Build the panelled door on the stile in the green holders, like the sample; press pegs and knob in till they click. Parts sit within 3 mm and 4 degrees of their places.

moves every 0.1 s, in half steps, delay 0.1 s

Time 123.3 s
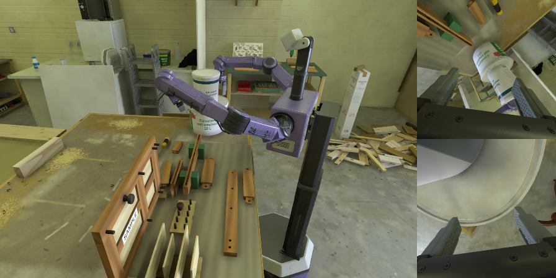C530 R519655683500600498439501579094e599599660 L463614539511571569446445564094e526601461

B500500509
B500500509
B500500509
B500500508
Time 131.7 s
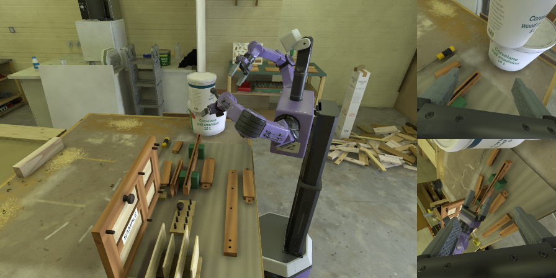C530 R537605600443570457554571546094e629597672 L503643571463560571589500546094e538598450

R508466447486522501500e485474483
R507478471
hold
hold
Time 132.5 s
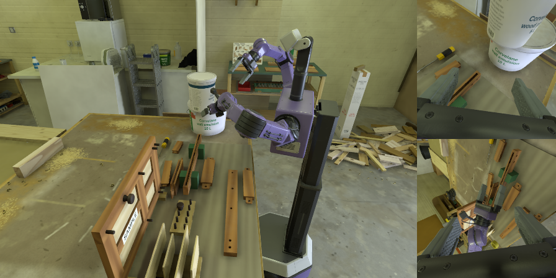C530 R538598589436566460559575530094e626592669 L503643571463559571589500546094e538598450

B511500481
B521499463
L495504507 B528499450
R492504511 B529499450
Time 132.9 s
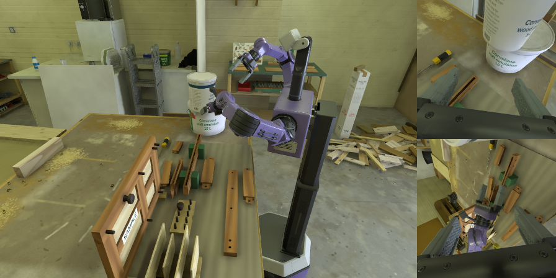C530 R538598594434566464560575528094e629592670 L501642578467559574591500541094e529598456

B523499460
B512500478
R512494490
R511494486 L511492486
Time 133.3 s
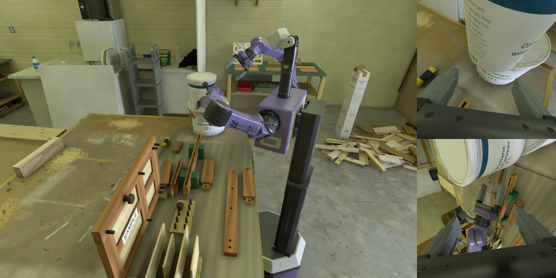C530 R533599611431566471563575520094e635592673 L495644599476560576595500530094e510598472

R504496491 L504496491500500500500
hold
hold
hold
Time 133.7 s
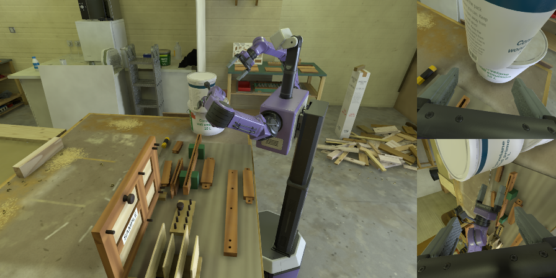C530 R535598608430566472563575520094e634592672 L497642596476559577595500530094e511598471

hold
hold
hold
hold
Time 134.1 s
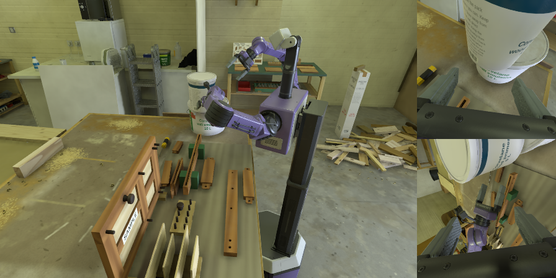C530 R534598608430566471563575520094e634592672 L497643597476560576595500530094e511598472

hold
hold
L501512514
L502524531
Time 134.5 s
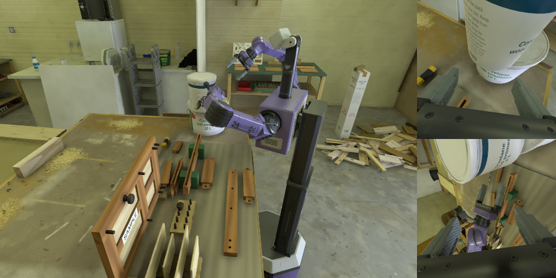C530 R534598609431566471563575520094e634592672 L496643597476560576595500530094e511598471

L501536549
L502540557
L500536557
L499528549
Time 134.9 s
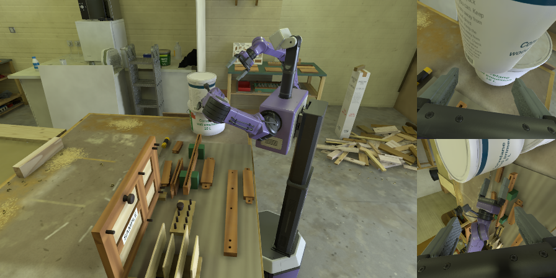C530 R534598608430566472563575520094e634592672 L497648603476560576595500530094e508596480

L497516538
L494508531
L493502527
L492500523500502500500
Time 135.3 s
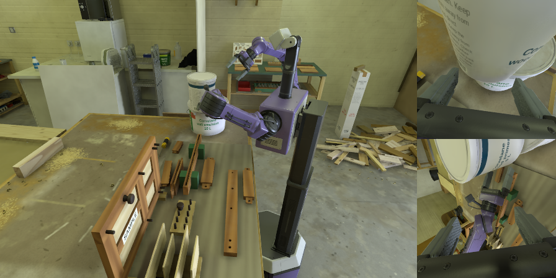C530 R534598609430566472563575520094e634592672 L496652611476560576595500530094e505595488

L492498519500506500500
L491498515500508500500
L492500513500510500500
L489500514500512500500
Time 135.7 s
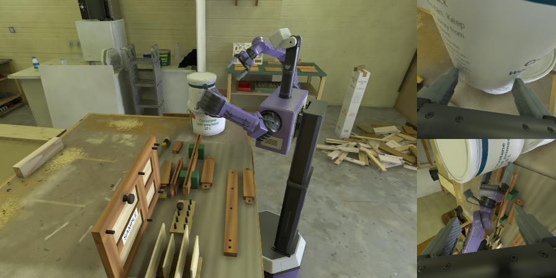C530 R534598609430566471563575520094e634592672 L495652614478560577596500528094e504595491

L489500518500514500500
L488500520502514500500
L490500521502512500500
L492500521502512502500
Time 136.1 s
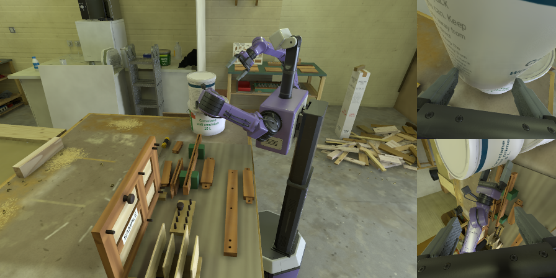C530 R534598608431566472563575520094e634592672 L493652616484560578598499521094e504596492

L492498519500512502500
L492498519500514502500
L492500521500514500500
L494500521502514500500
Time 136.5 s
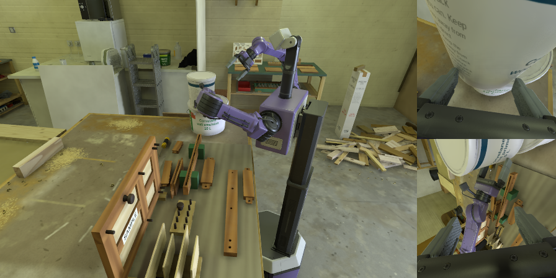C530 R534598608431566472563575520094e634592672 L492652618489560579599500514094e502598494

L494500519502514500500
L494500519500514500500
L495500517500512500500
L496500520500512500500
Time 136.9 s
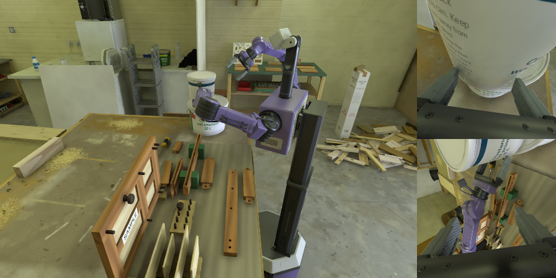C530 R534598608430566472563575520094e634592672 L491651621496560580600500506094e500603495

L496500522500514500500
L496500522500514500500
L496500520500514500500
L498500520502514500500
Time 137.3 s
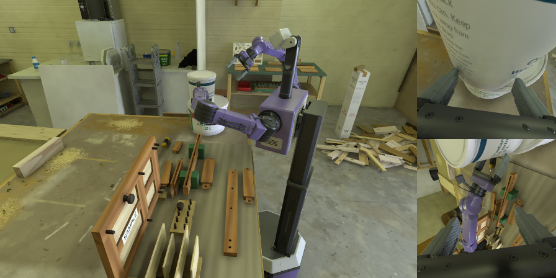C530 R534598608431566472563575520094e634592672 L490651623502560580600499498094e497607497

L498500520502514500500
L500500520502514500500
L500500520500512502500
L500500522500512502500
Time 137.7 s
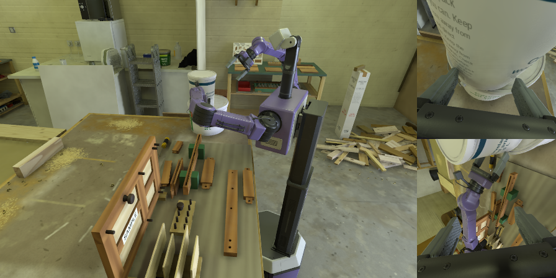C530 R534598608431566472563575520094e634592672 L489651625508559580600499490094e496612499

L500500522500514500500
L500500522500514500500
L500500520500514500500
L502500521500512500500
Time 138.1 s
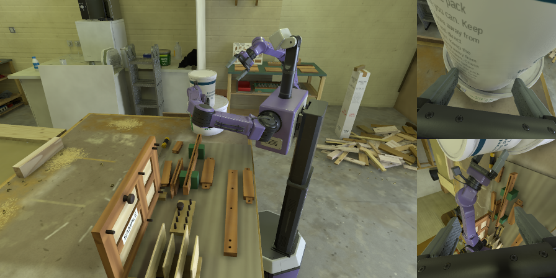C530 R534598608431566472563575520094e634592672 L488651628514560579598499483094e495615502

L502500521502512500500
L504502521500512500500
L504500521500514500500
L504500521500514500500
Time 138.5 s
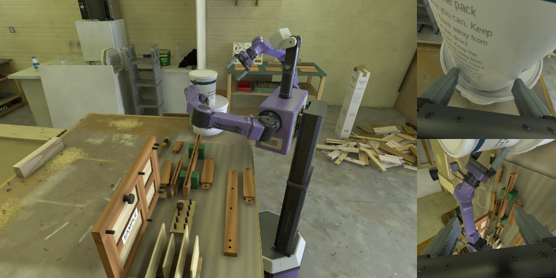C530 R534598608431566472563575520094e634592672 L487652630520560578597499476094e494617506

L504500521500514502500
L506500521500514502500
L506500521500514500500
L506500521500514500500
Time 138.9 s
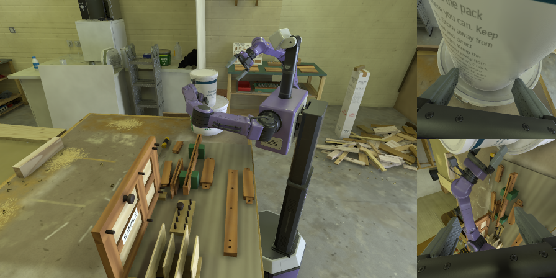C530 R534598608431566472563575520094e634592672 L487651633525560576595500468094e494619510

L506500521502514500500
L508498522502514500500
L508500522500514500500
L508500522500514500500
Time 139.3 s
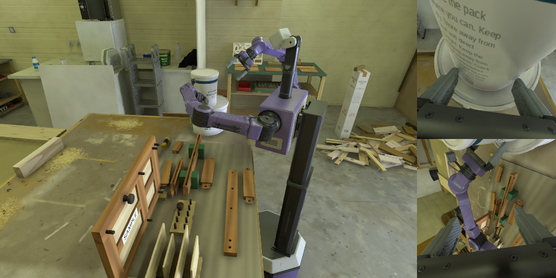C530 R534598608431566472563575520094e634592672 L487651635531560574592500461094e494621515

L508500522500514500500
L510500522500514500500
L511500520500514500500
L511500520500514500500
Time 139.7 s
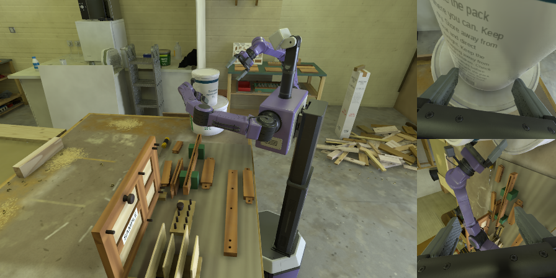C530 R534598608431566472563575520094e634592672 L487651638536560572589500455094e495622520

L511500520500514500500
L511500520500514500500
L511500520500514500500
L513498519502512500500
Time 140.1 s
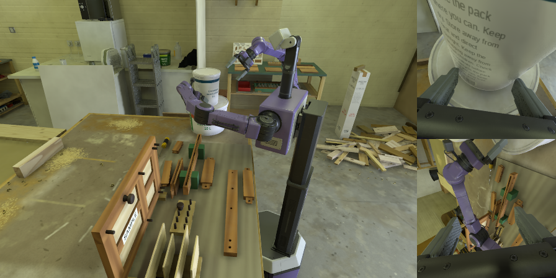C530 R534598608431566472563575520094e634592672 L488652641542560568585499448094e496623526

L512498514
hold
hold
hold
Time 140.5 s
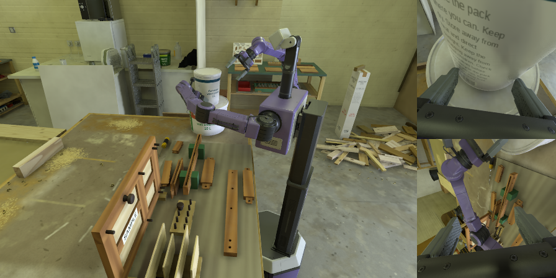C530 R534598608431566472563575520094e634592672 L488652643545559567583500444094e497623529

hold
L499490494
L489478480
L480466466
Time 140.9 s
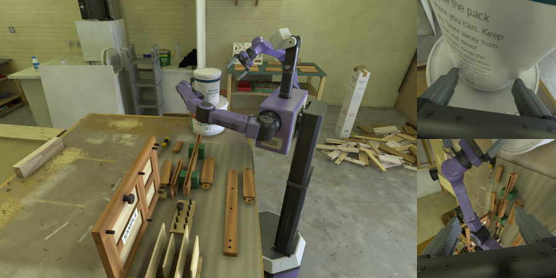C530 R534598609431566471563575520094e634592672 L488651642545559567583500444094e497623529

L470458454
L465456449
L463456446498500502500
L465464435489498502500
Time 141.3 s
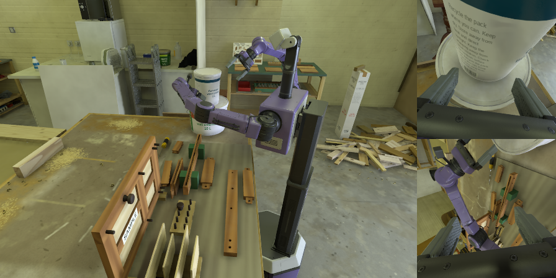C530 R534598608430566471563575520094e634592672 L483644635545559566583500443094e496620524

L465476416479492504460
L467498394470488509460e499456427
L468518376463484512462
L470536364459484513500
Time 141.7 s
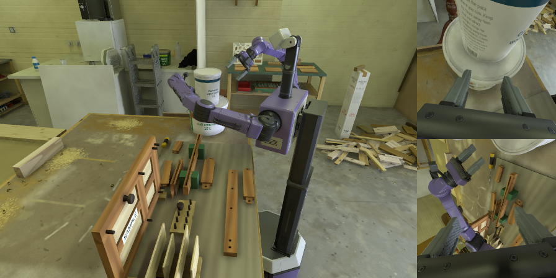C530 R534598609430566471563575520094e634592672 L478640623541566562585497447054e495615516

L472544363457484512500
L474548363457484512500
L476550363457484514500
L477552362457484514500
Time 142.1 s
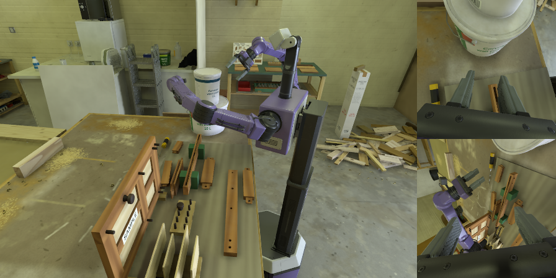C530 R534598608431566471563575520094e634592672 L473647600530582548590492457042e496609500

L479552362455484514500
L478550364455484514500
L478548366454486516500
L480548366454486516500
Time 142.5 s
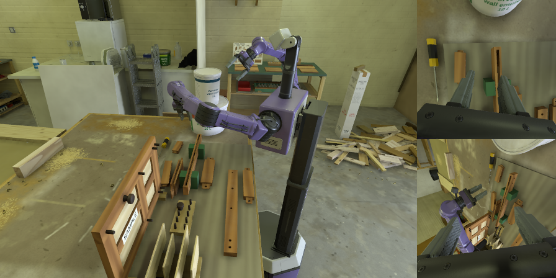C530 R534598608431566471563575520094e634592672 L469657574518595526595491469042e500606488

L482548367454488516500
L483546369454488516500
L483546369454488516500
L485544369454488516500
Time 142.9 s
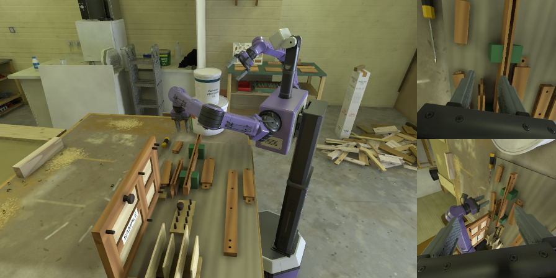C530 R534598609431566471563575520094e634592672 L466664555509599505597492478042e503605480

L488544368454488516500
L489542370457488514500
L490540376461490513500
L490532399470492511500
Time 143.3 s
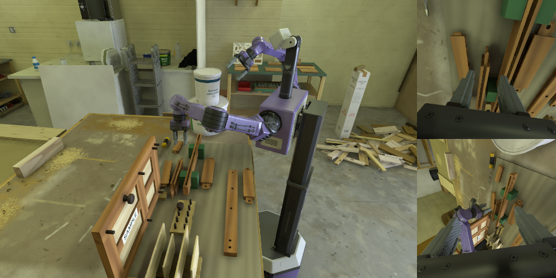C530 R534598609431566471563575520094e634592672 L463672530500597478599497487042e507604473

L492522423479494506500
L496512457
hold
L499500494498500502500
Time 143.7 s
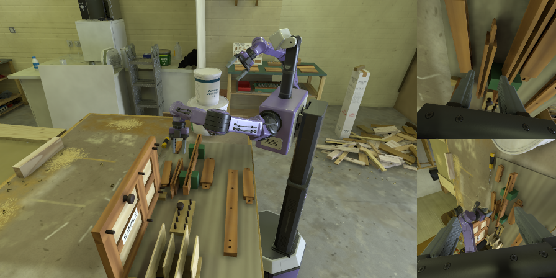C530 R534598608431566471563575520094e634592672 L462676518497594467600499491042e509605468

hold
L500500500
hold
L500510498
L499524492
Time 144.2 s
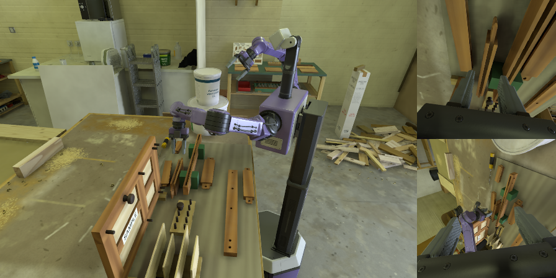C530 R534598609430566471563575520094e634592672 L462676517497594466600500491042e509605468

L499544482498500500500
L498564475
L497576471
L497576471
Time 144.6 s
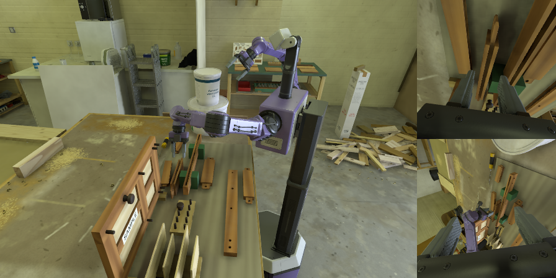C530 R534598609430566471563575520094e634592672 L462680516497594466600500491042e509607467

L498566475
L499550482
L500532488
L499516494
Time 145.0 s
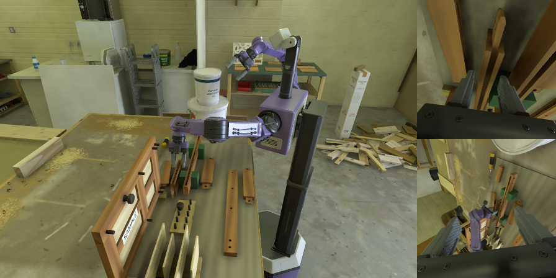C530 R534598608431566471563575520094e634592672 L462694511497594465600500491042e508612466

hold
L500502500
L500500500500502500460
L500500500500502500460
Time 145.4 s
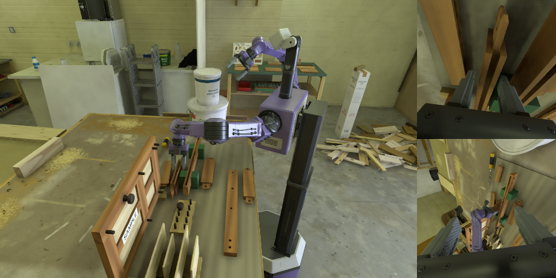C530 R534598609430566471563575520094e634592672 L462696510497594465600500491042e508613465

L500500500500500500477
hold
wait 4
L500478500
L500458500502500500500
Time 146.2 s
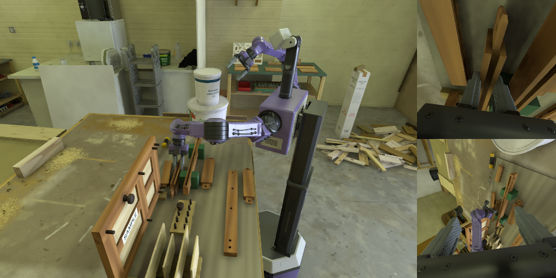C530 R534598609430566471563575520094e634592672 L462696510497594465600500490024e508613465

L492438501513498498500
L485430503523494496500
L475420512536490494500
L474412522540488493500
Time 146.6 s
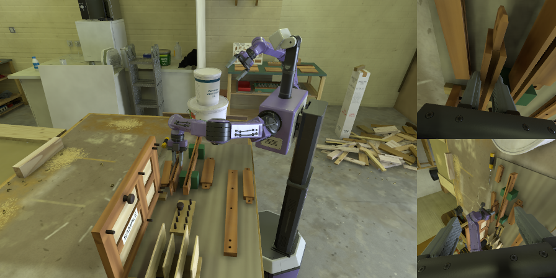C530 R534598609431566471563575520094e634592672 L460688510498596471600499491024e511612462

L473404538542488491500
L478400551544488492500
L485398568544490492500
L493396580544490492500
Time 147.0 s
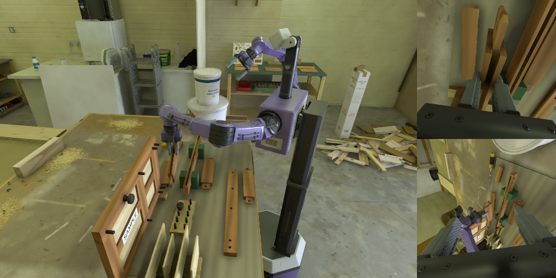C530 R534598608431566471563575520094e634592672 L456672515504600496600496498024e513612459

L500396589544492492500
L506398599546494492500
L513402606546496492500
L520406613548498493500
